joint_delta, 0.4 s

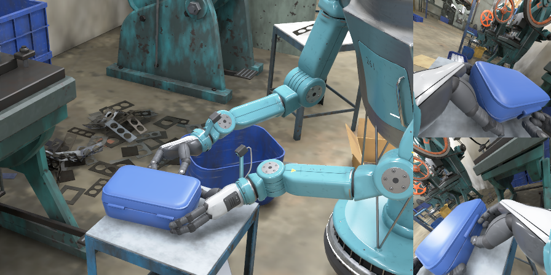R joints 37 5 -13 76 49 -17 35, 705 -93 489, 42 83 -35, 87 -48 -8, 36, tips 15 22 124, 21 72 125, 4 73 125. L joints 43 0 -44 67 -64 -42 162, 699 19 472, 73 -55 -40, -60 -80 0, 96, tips 15 26 115, 21 -126 111, 4 -120 117. Torso joints 13. Camera 1017 1052 1257, -30 -82 -48, -95 32 4

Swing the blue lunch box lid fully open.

R496492518543475466517501t500500500i500500500m500500500 Lt500498500i500505502m500503501
